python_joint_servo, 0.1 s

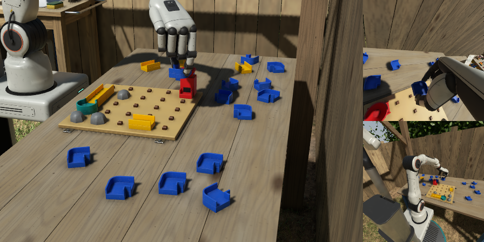R joints 2 3 109 -50 54 52, 622 -93 148, 0 1 -100, 68 -73 0, 29, tips 22 32 176, 22 100 178, 9 64 89, -14 61 80, -31 59 73. Torso joints 388. Base. Camera 970 -1284 545, -26 87 -42, 96 28 -1
arm.servo_j([0.028, 0.058, 1.901, -0.875, 0.935, 0.905])
arm.gripper.move(0.029)
arm.move_thumb(0.022, 0.032, 0.176)
arm.move_index(0.022, 0.100, 0.178)
arm.move_middle(0.009, 0.064, 0.089)
arm.move_ring(-0.014, 0.061, 0.080)
arm.move_little(-0.031, 0.059, 0.073)
torso.move(0.388)
base.move(0.000, 0.000, 0.000)

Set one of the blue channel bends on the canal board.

arm.servo_j([0.161, 0.067, 1.925, -0.802, 0.802, 0.800])
arm.gripper.move(0.014)
arm.move_thumb(0.023, 0.042, 0.174)
arm.move_index(0.023, 0.090, 0.176)
arm.move_ring(-0.014, 0.061, 0.079)
arm.move_little(-0.030, 0.059, 0.073)
